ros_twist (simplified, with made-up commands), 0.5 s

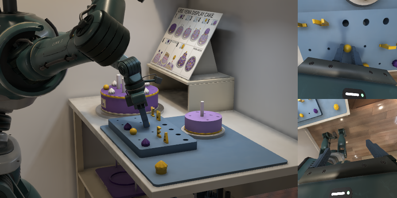R 231 -260 375, 0 0 -100, 0 -100 0, 110. L 469 114 53, 25 -6 -97, -27 -96 -1, 24. Base. Camera -88 -1372 557, 35 90 -26, 93 -36 -1

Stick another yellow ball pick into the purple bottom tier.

right_twist: {linear: {x: 0.000, y: 0.000, z: 0.000}, angular: {x: 0.00, y: 0.00, z: 0.00}}
right_gripper: {position: 0.110}
left_twist: {linear: {x: -0.001, y: 0.000, z: 0.034}, angular: {x: 0.00, y: 0.00, z: 0.00}}
left_gripper: {position: 0.000}
cmd_vel: {linear: {x: 0.000, y: 0.000}, angular: {z: 0.000}}
